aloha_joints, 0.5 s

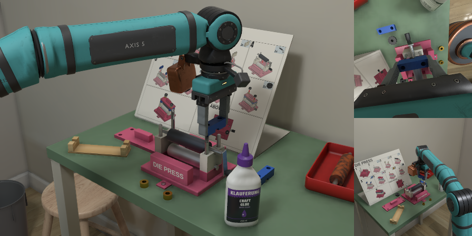R joints 40 9 79 0 92 -115, 590 -446 151, 0 0 -100, -97 26 0, 68. Camera -274 -767 578, 82 40 -41, 43 -90 -1
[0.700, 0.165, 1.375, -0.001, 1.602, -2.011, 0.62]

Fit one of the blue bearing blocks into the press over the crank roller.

[0.701, 0.163, 1.405, 0.000, 1.575, -2.011, 0.53]
